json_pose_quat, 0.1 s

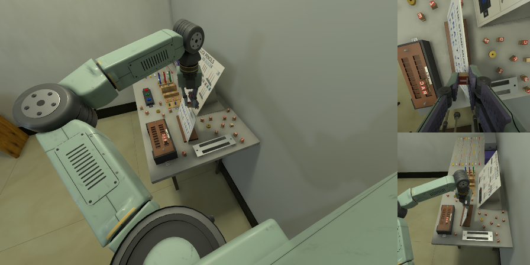R 698 -199 983, 12 -1 -99, -25 -97 -2, 15. Base. Camera 228 -32 1345, 61 -27 -75, -41 -91 0
{"arm": {"position": [0.698, -0.199, 0.983], "rotation": [0.003, -0.990, 0.127, -0.062], "gripper": 0.015}, "base": [0.000, 0.000, 0.000]}

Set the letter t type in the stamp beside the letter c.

{"arm": {"position": [0.694, -0.163, 0.970], "rotation": [-0.002, -0.995, 0.084, -0.055], "gripper": 0.000}}
